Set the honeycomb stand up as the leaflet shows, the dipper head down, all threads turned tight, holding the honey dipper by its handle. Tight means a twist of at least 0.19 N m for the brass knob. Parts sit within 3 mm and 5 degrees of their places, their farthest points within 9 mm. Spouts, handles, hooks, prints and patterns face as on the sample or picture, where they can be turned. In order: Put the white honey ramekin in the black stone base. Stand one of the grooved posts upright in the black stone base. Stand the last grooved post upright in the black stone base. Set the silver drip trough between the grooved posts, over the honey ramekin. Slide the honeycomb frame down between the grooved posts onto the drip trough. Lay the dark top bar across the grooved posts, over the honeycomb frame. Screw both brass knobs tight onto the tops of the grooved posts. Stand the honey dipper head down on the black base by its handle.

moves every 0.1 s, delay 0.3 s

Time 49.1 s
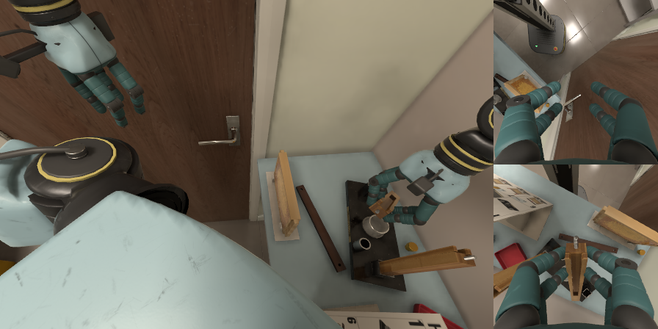C557 R570595290475596486451500587020t518482630i519519630m481519631r481482631e612541226 L445559320500600500417500556041t519529631i519471631m481471631r481529631e393532272

R506493505499525508500
R506493505499525509500
R505492505500524509500
R505492505500524509500
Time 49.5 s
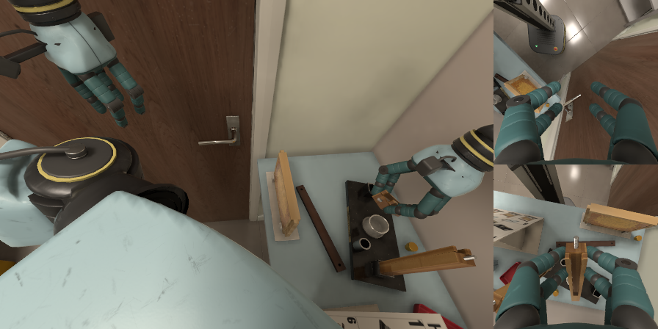C557 R572592292462592492479500598020t518482630i519519630m481519631r481482631e613542222 L445559320500600500417500556041t519529631i519471631m481471631r481529631e393532272

R505492506501524509500
R505492506501524509500e504501483
R506492505502524509500e504500481
R506492505503524509500
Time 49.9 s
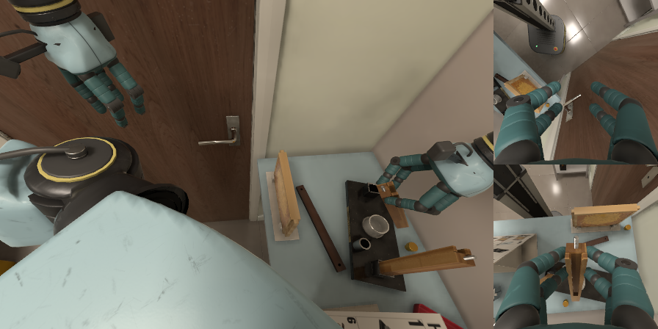C557 R573590295454589502503500600020t518482630i519519630m481519631r481482631e614543219 L445559320500600500417500556041t519529631i519471631m481471631r481529631e393532272

R506492505504525509500
R506492506504525509500
R507492506504524508500
R507492507505524508500
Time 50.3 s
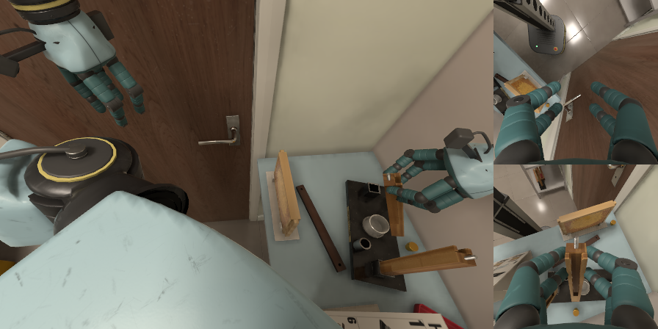C557 R575587298447583519532500595020t518482630i519519630m481519631r481482631e616544211 L445559320500600500417500556041t519529631i519471631m481471631r481529631e393532272

R508492507506524508500
R508492507506524507500
R508492507507524507500
R509492508507524507500e499497481
